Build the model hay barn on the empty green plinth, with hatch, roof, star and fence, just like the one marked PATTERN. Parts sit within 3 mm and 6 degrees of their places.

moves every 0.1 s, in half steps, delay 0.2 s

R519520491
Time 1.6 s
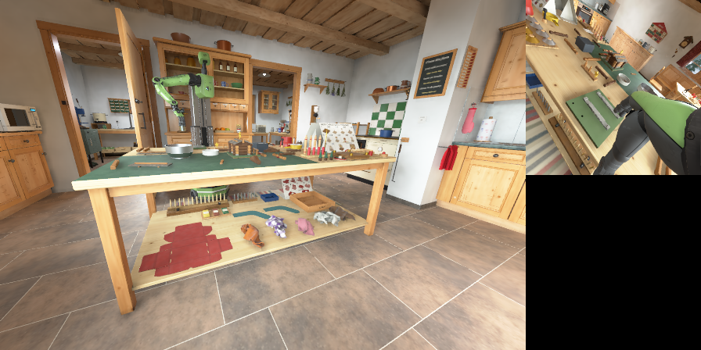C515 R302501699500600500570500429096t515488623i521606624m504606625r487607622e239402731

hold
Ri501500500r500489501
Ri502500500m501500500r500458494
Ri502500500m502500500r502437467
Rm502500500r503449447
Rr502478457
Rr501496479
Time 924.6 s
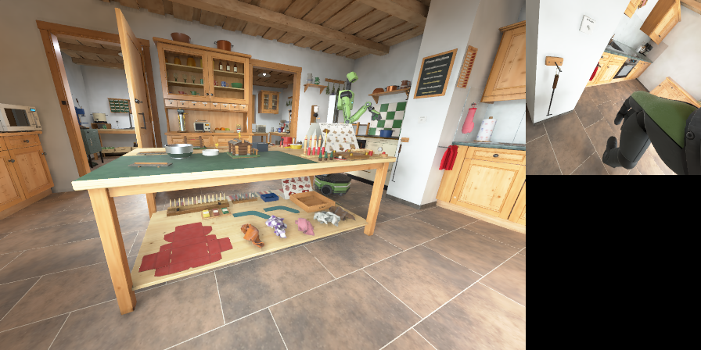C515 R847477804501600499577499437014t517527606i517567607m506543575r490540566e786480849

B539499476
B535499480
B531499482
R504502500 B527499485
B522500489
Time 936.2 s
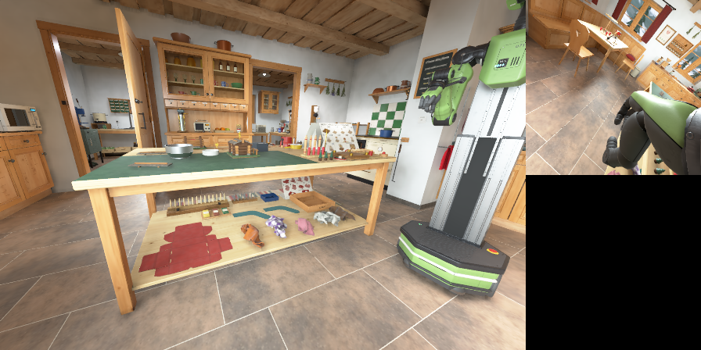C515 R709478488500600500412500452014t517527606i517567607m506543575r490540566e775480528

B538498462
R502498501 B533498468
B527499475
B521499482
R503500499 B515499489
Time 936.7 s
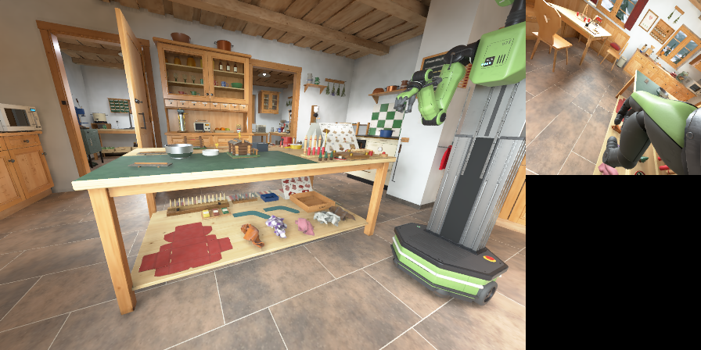C515 R689478498500600500406500466014t517527606i517567607m506543575r490540566e760480528

B510500493
hold
hold
hold
hold
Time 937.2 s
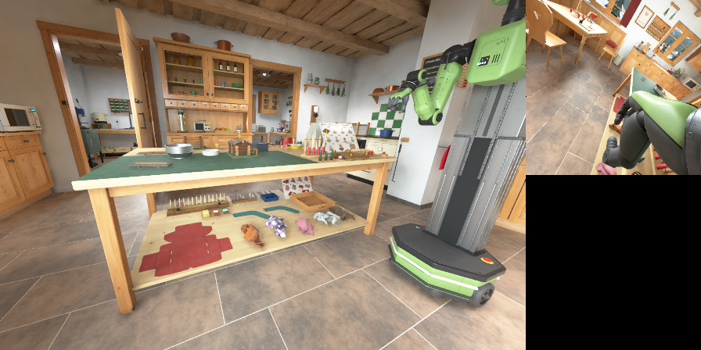C515 R685478499500600500405500468014t517527606i517567607m506543575r490540566e757480527

hold
R498500499
hold
hold
hold
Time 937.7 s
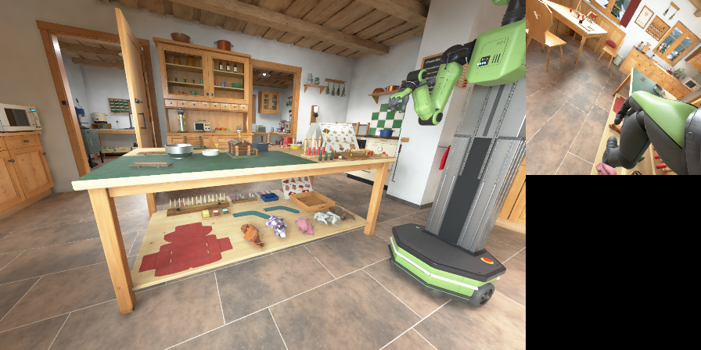C515 R685478499499600500405499468014t517527606i517567607m506543575r490540566e757480527

B501500500
B503500500
B507500501
B511500501
B514500502
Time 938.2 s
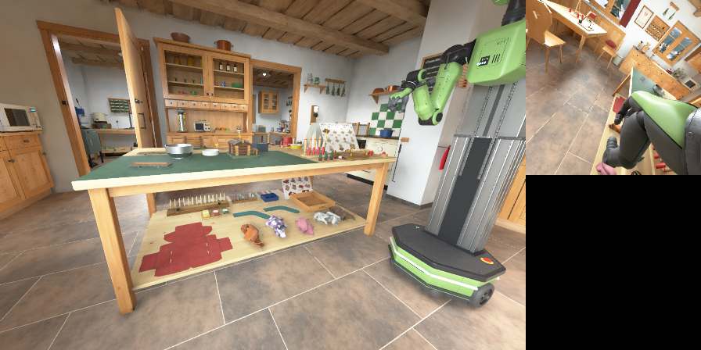C515 R684478500499600500405499468014t517527606i517567607m506543575r490540566e756480527

B517500503
B521500504
B524500504
B527500504
B531500504
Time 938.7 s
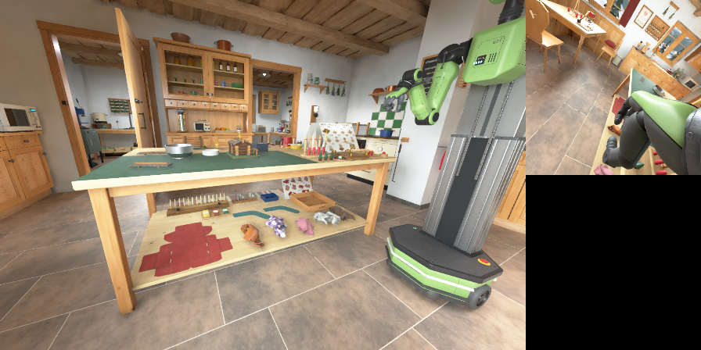C515 R676478497499600500405499468014t517527606i517567607m506543575r490540566e749480525

B535501504
B537501504
B540501503
B543501502
B547501502
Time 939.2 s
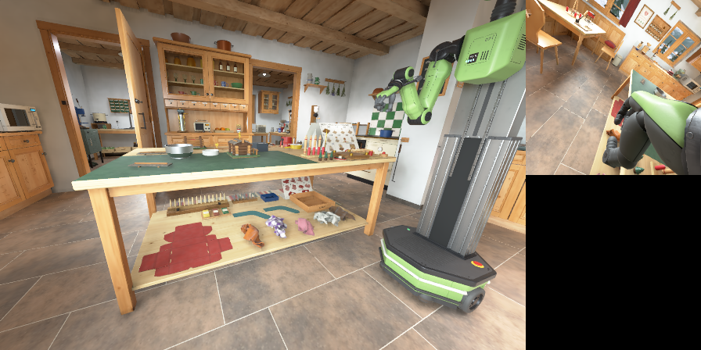C515 R660478491499600500405499468014t517527606i517567607m506543575r490540566e733480519

B550501501
B552501500
B554500500
B557500499
B560500500
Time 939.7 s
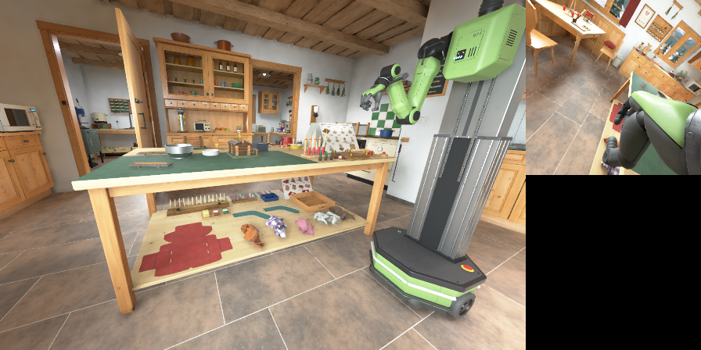C515 R633478481499600500405499467014t517527606i517567607m506543575r490540566e704480509

B562500501
B564500501
B566500501
B568500501
B570500501
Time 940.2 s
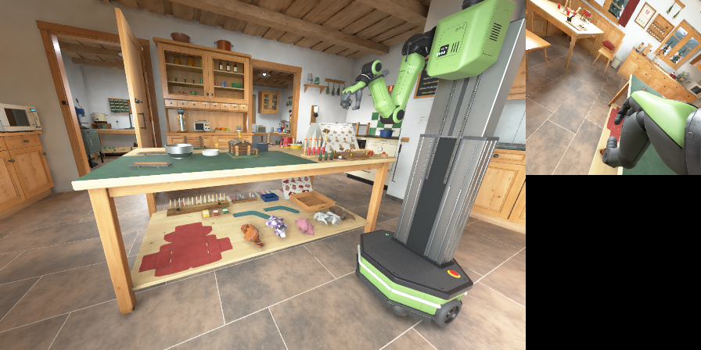C515 R605478471499600500406499467014t517527606i517567607m506543575r490540566e680480501

B571500501
B573500501
B575500501
B576500501
B576500501
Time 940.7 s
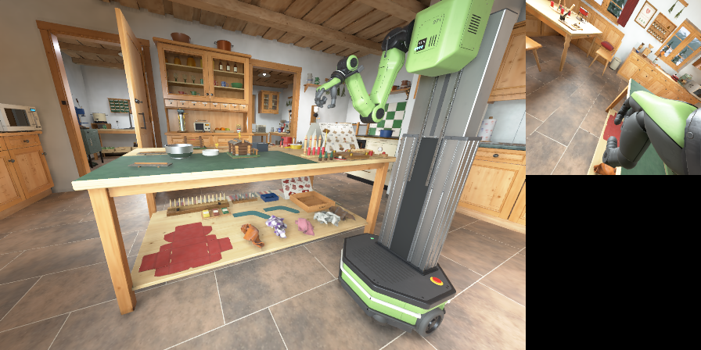C515 R566478457499600500406499467014t517527606i517567607m506543575r490540566e637480486

B577500501
B579500501
B579500501
B580500501
B580500501
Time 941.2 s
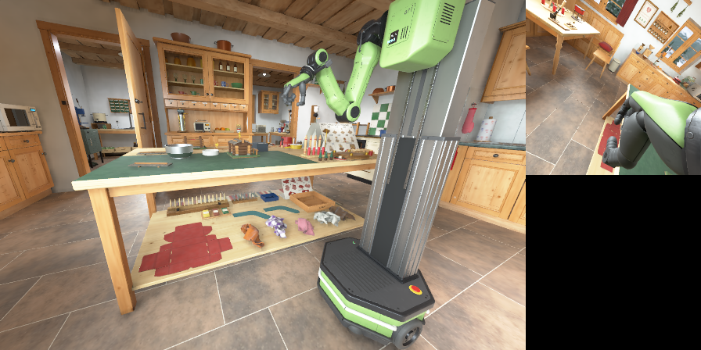C515 R528478444499600500406499467014t517527606i517567607m506543575r490540566e599480472

B580500501
B580500501
B580500501
B579500501
B579500501
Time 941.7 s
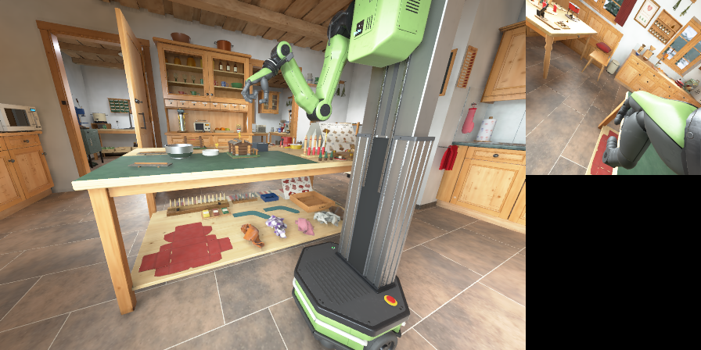C515 R488478429499600500406499466014t517527606i517567607m506543575r490540566e559480458

B579500501
B578500501
B577500501
B575500501
B574500501
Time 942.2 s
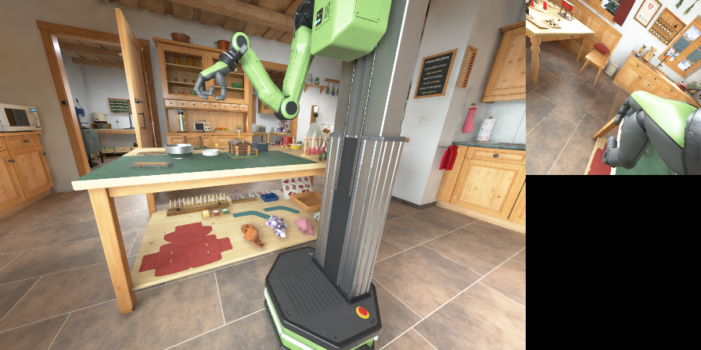C515 R450478415500600500406499466014t517527606i517567607m506543575r490540566e521480444

B572500501
B571500501
B570500501
B568500501
B566500501
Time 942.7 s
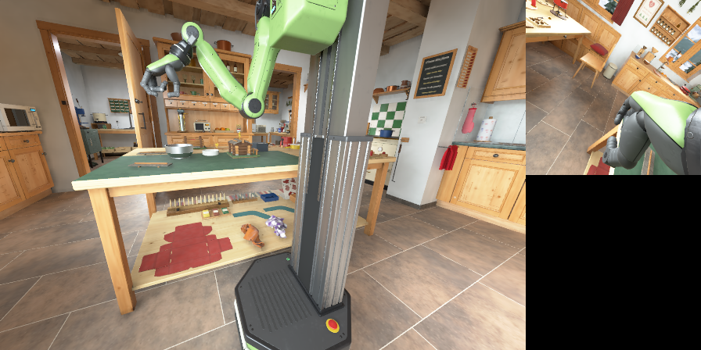C515 R414478402499600500406499466014t517527606i517567607m506543575r490540566e485480431

B564500501
B562500501
B560500501
B557500501
B554500500
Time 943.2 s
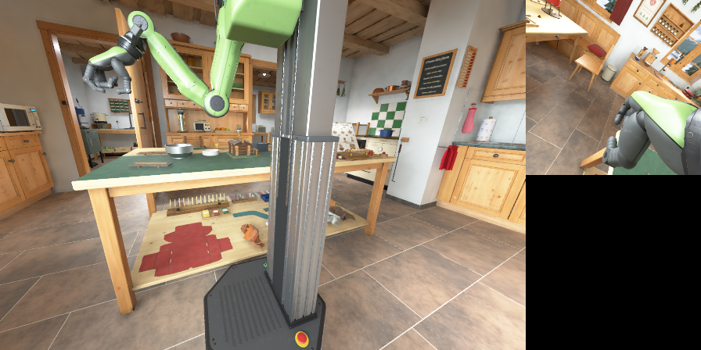C515 R386478391500600500406499465014t517527606i517567607m506543575r490540566e460480422

B552500500
B549500500
B546500501
B544500501
B541500501
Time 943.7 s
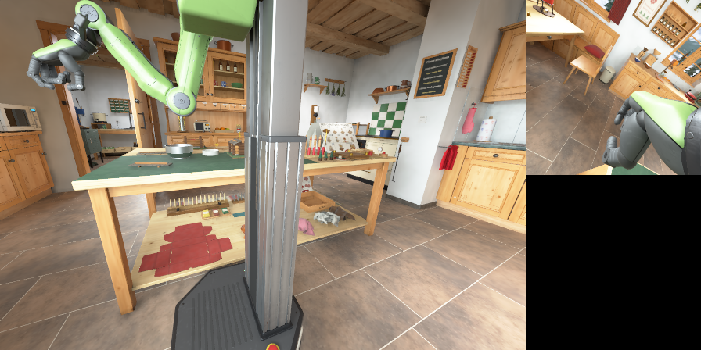C515 R358478380500600500406499465014t517527606i517567607m506543575r490540566e429480410

B537500500
B533500500
B531500500
B528500501
B524500501
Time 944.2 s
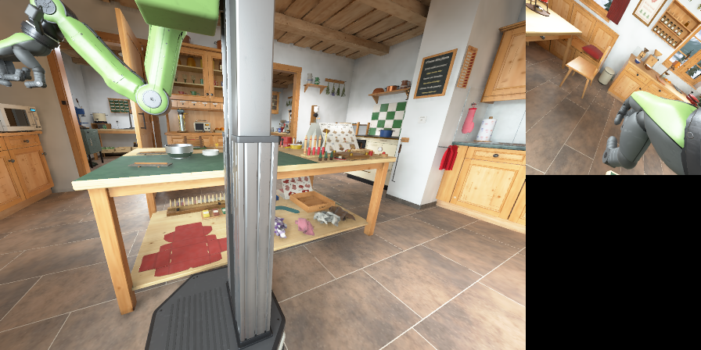C515 R340478373500600500406499465014t517527606i517567607m506543575r490540566e411480403

B521500500
B517500500
B514500500
B510500500
B507500499
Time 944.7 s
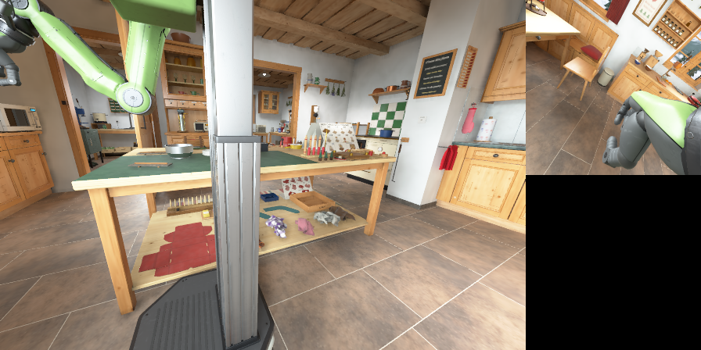C515 R330478369500600500406499465014t517527606i517567607m506543575r490540566e401480400

hold
hold
hold
R500508504499504497500
R499522508500508496500
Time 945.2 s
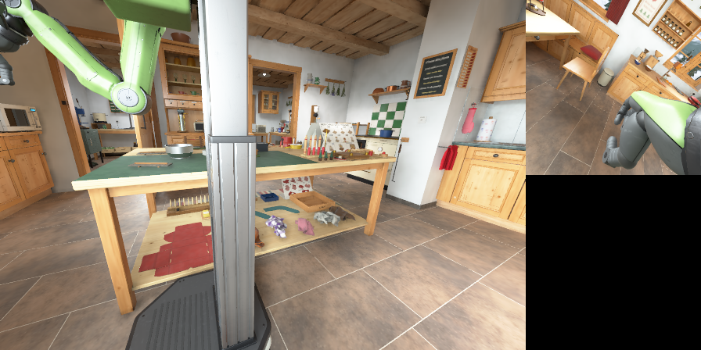C515 R328478369500600500406499465014t517527606i517567607m506543575r490540566e399480399

R501534518500514491500
R503540528499522488500
R505550537498528486500
R507556543498532486500
R507560547500534485500
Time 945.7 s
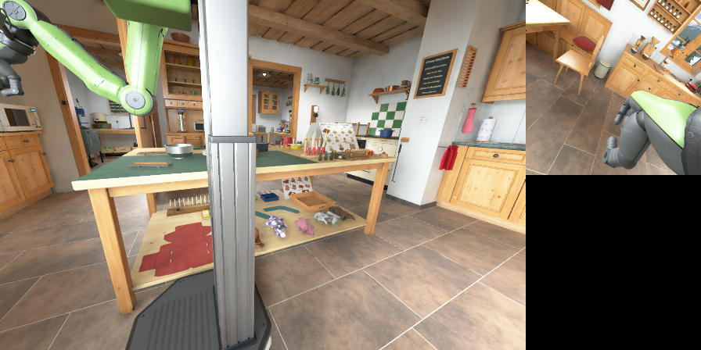C515 R329487374508600498402507480014t517527606i517567607m506543575r490540566e402481406

R508558550500534485500
R509558552501534487500
R512558556502536490500
R513554559502536490500
R514554561504536491500
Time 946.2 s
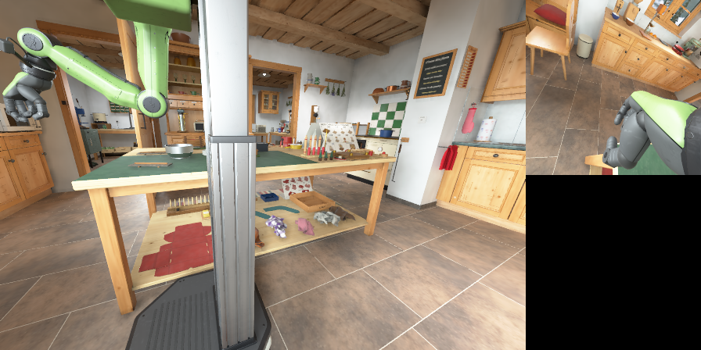C515 R332501386518598494402518508014t517527606i517567607m506543575r490540566e406481416

R513552565503536493500
R516550566505536494500
R517548569507538494500
R518546572506538496500
R518542576507536499500
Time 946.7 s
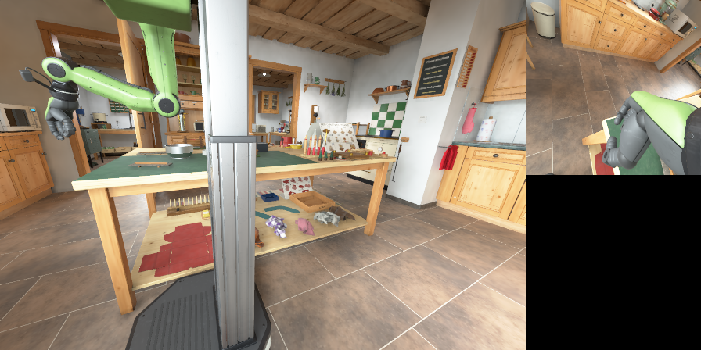C515 R336514402523597490412525540014t517527606i517567607m506543575r490540566e411479429

R519540579509536500500
R519538579509536500500
R520536582511536500500
R521532584510536502500
R522528587511536505500
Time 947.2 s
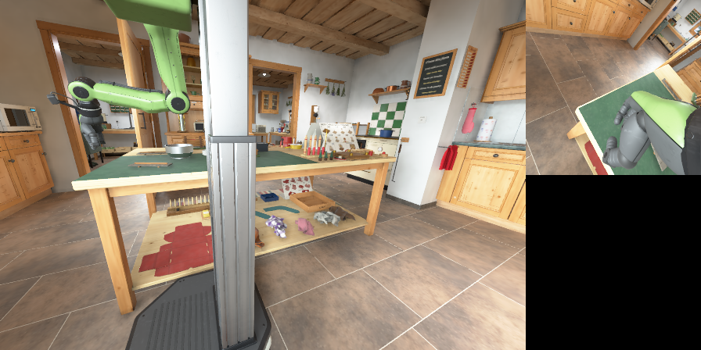C515 R342526424520597490432521571014t517527606i517567607m506543575r490540566e416473445

R524524588513536506500
R523520589512534508500
R523516591514534508500
R522512593515534511500
R521508595515532511500
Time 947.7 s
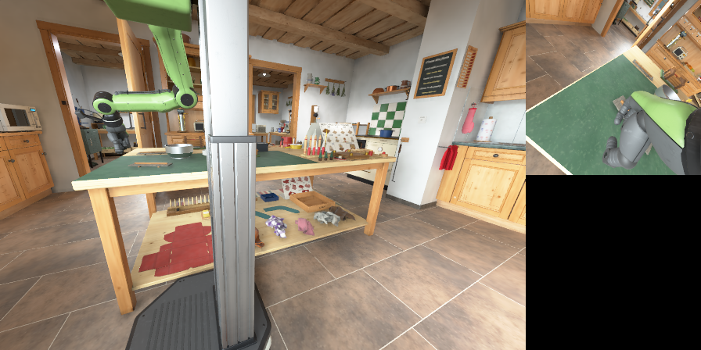C515 R347533447512599495458509590014t517527606i517567607m506543575r490540566e419466456

R522504598516532514500
R522500598516532514500
R519502594515528515500
R516516577510522511500
R511530558504516506500
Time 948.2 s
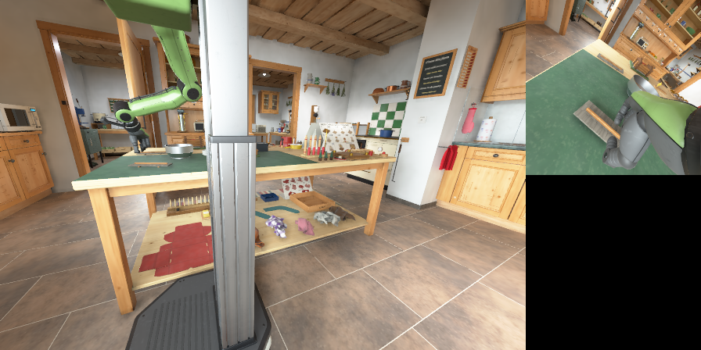C515 R352535472499600507485493599014t517527606i517567607m506543575r490540566e420457467

R505532528498510504500
R501526507497504501500
R503516499
hold
hold
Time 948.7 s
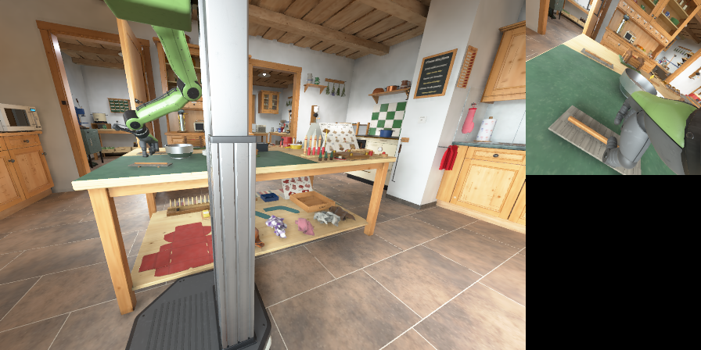C515 R354542479497600507493492599014t517527606i517567607m506543575r490540566e419458466

hold
hold
R498498499500500500500
hold
R498496499
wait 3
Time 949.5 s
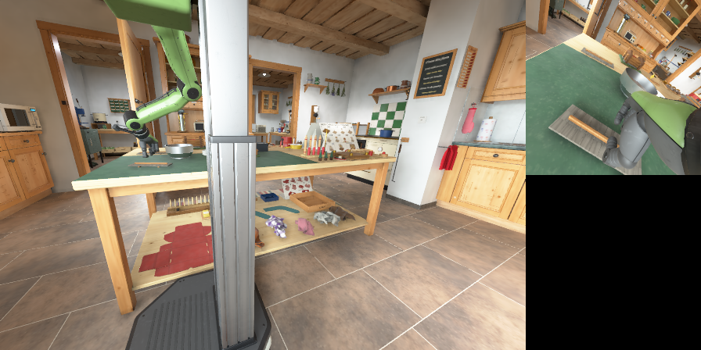C515 R353541479497600508493492599014t517527606i517567607m506543575r490540566e419458466

hold
hold
hold
hold
hold
R502500501
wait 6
R496498498502500496500
R491498496502498490500
R482494492504498482500
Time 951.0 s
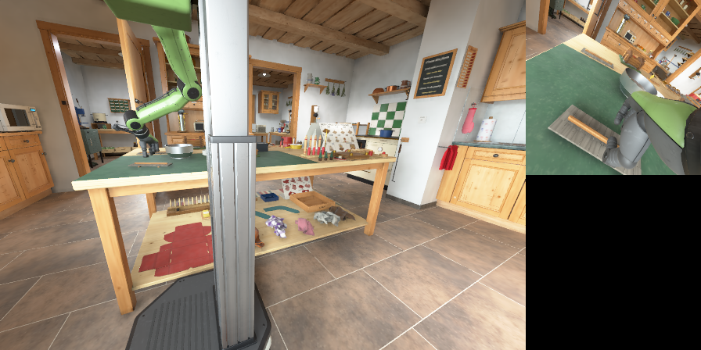C515 R354541479498600508493492599014t517527606i517567607m506543575r490540566e419458466

R475490491506496476500
R473486488505496474500
R476484485503496475500
R482486486501498478500
R489490491500498485500
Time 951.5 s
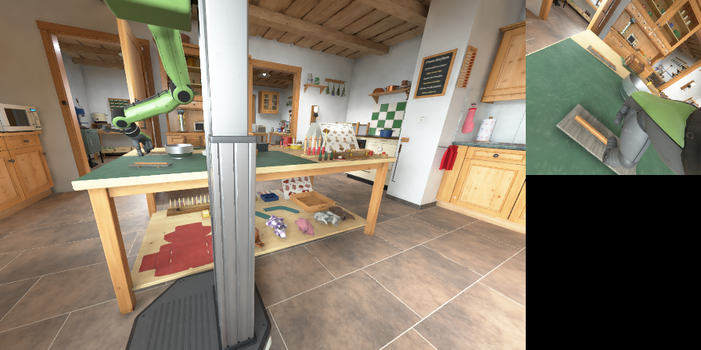C515 R349539477515598511489490599014t517527606i517567607m506543575r490540566e412462461

hold
R499498497
hold
hold
R502500501
B500500492
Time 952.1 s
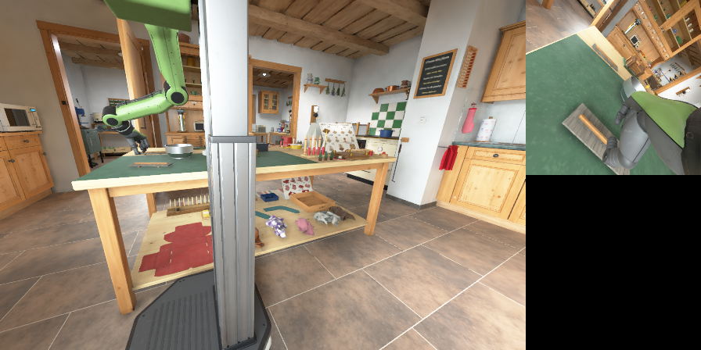C515 R347537476524596512487491599014t517527606i517567607m506543575r490540566e407464458

B500500482
B500500476
B500500484
hold
hold
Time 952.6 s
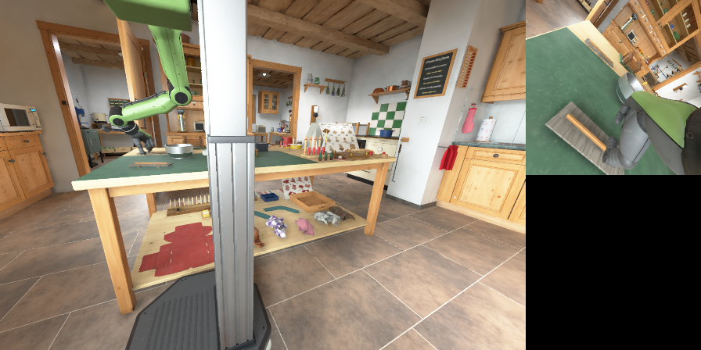C515 R353537481524596510492491599014t517527606i517567607m506543575r490540566e412464460

hold
hold
hold
R501506498
R502514495497500501500
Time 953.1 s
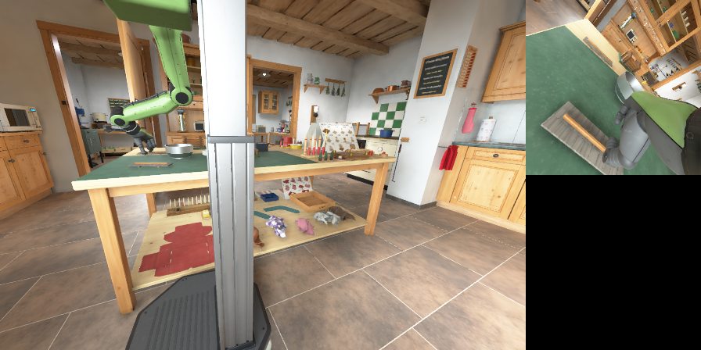C515 R353537481524596510492491599014t517527606i517567607m506543575r490540566e412464460

R502518495496500500500
R502516495
R501510498
hold
R500500500
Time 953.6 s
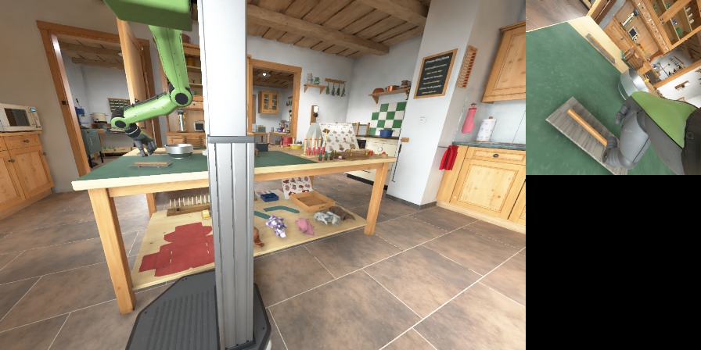C515 R353541479524597508492494599014t517527606i517567607m506543575r490540566e412465459

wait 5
R497508501499502502500
R497518501497502501500t500503500i500497500
R497532501496502500500t500502500i500498500m500500499
R500538500494502499500t500503500i500497500m500500499
R500536500
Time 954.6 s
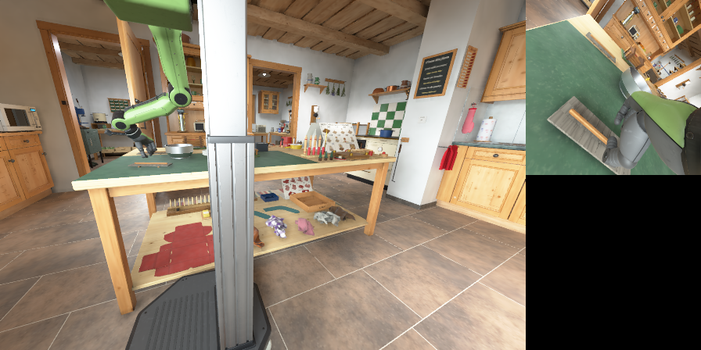C515 R353543480524597507493495600012t517528606i517566607m506543575r490540566e410466457

R500528500496500500500t501504499i501496499m500500498r500500498
R500520500t500499500i500499500m500500501r500500501
R502516501497500501500t501502499i501497499m500500499r500500499
R500508500t500499501i499501501m500500502r500500501
hold
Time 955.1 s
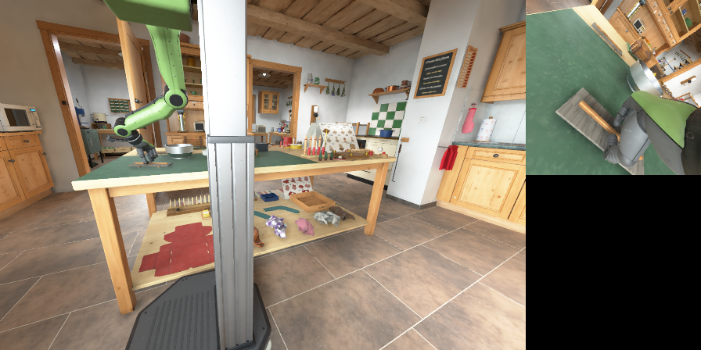C515 R353551480524597502493499600007t517531606i518563607m506543573r490540565e408468454

hold
Rt500504500i500496500
Rt500505500
Ri501495500
Ri501495500
